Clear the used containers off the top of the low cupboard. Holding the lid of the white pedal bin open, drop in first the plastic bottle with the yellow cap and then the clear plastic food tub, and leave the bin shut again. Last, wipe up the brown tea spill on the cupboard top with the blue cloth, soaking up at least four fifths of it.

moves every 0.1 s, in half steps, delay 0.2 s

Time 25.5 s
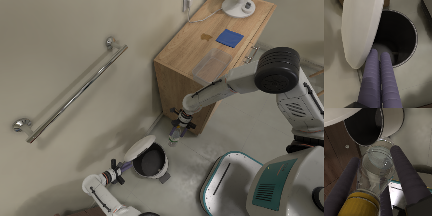C564 R500736317464586464493536593063e577600323 L430754275550572547575491435009e477661208

hold
hold
hold
hold
hold
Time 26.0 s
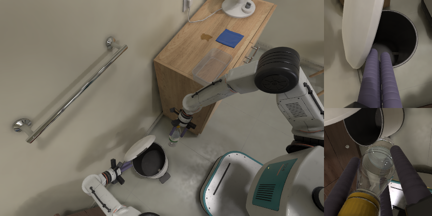C564 R500736317464586464493536593063e577600323 L430754275550572548576491435009e477661208

hold
hold
hold
L500494503500498500500
L497492506
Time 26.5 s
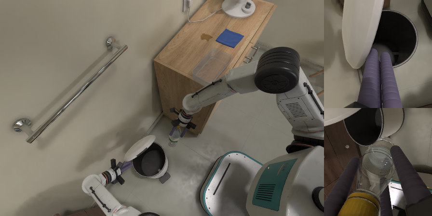C564 R500736317464586464493536593063e577600323 L430754275550572548576491435009e477661208

L497490509499496501500
L496488510
L495486511501496501500
L495488511501496501500
L493486510500494500500
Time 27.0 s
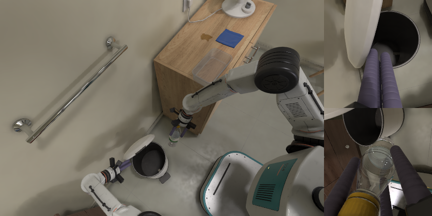C564 R500736317464586464493536593063e577600323 L428752278548573549578491438009e477661209

L493486510500494500500
L495488511500494500500
L495490511
L496490510500496500500
L499492507
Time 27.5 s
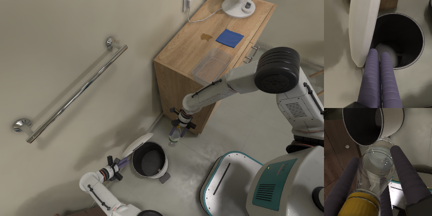C564 R500736317464586464493536593063e577600323 L426750281546572551580491441009e477661210

hold
L503496500
hold
hold
hold
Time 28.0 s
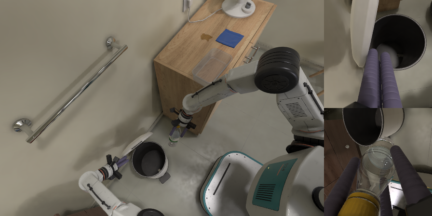C564 R500736317464586464493536593063e577600323 L425749282545572552581490442009e477661211

hold
hold
hold
hold
hold
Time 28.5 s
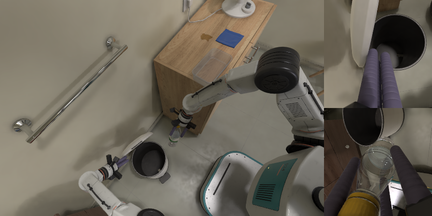C564 R500736317464586464493536593063e577600323 L425749282545572552581490442009e477661211

hold
hold
hold
hold
hold
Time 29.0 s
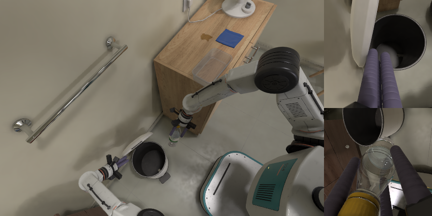C564 R500736317464586464493536593063e577600323 L425749282545572552581490442009e477661211

hold
hold
hold
hold
hold
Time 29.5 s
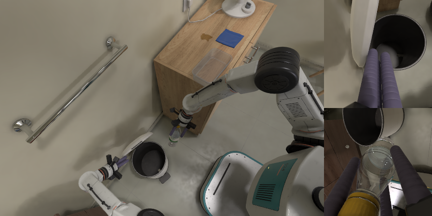C564 R500736317464586464493536593063e577600323 L425749282545572552581490442009e477661211

hold
hold
hold
hold
hold
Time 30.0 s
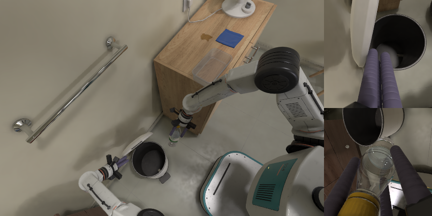C564 R500736317464586464493536593063e577600323 L425749282545572552581490442009e477661211

hold
hold
hold
hold
hold
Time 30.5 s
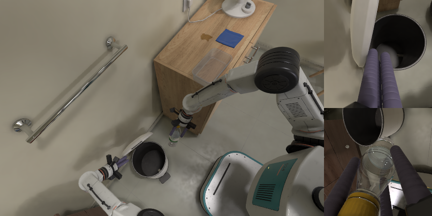C564 R500736317464586464493536593063e577600323 L425749282545572552581490442009e477661211

hold
hold
R486510486
R466526472500498503500
R447540457
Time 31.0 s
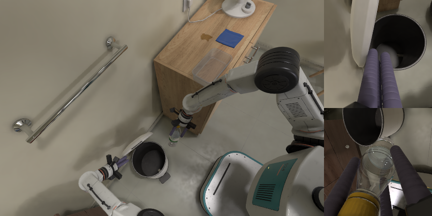C564 R500736317464586464493536593063e577600323 L425749282545572552581490442009e477661211

R437546447501500504500
R432550441503500511500e450562491
R432550441505498515500e458566506
R435552443505496515500e461574518
R440554445505496515500e464578518
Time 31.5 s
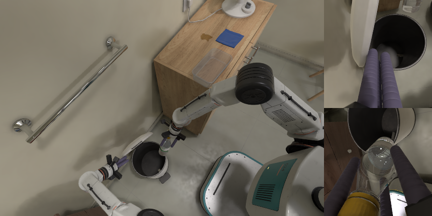C564 R483750303460585466489533594063e566612320 L425749282545572552581491443009e477661211

R448556450
R458554457499500504500
R467546465
R477534475
R488514489
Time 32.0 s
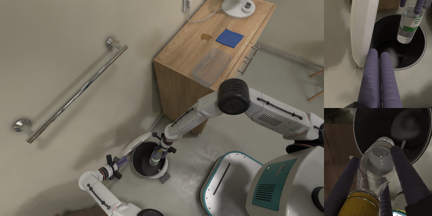C564 R468766289454582466485530594063e555632320 L425749282545572552581491443009e477661211

R499500499
hold
hold
hold
R501498501501500501521
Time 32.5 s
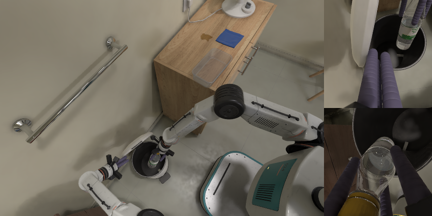C564 R466770287454582467485530594063e553637318 L425749282545572552581490442009e477661211

hold
hold
hold
R503498500
hold
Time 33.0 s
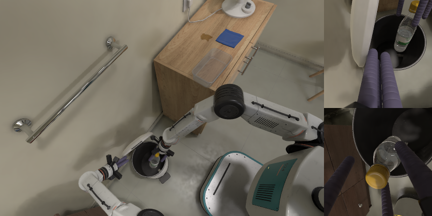C564 R466769287454582467485529594084e553637318 L425749282545572552581490443009e477661211

hold
hold
hold
hold
hold
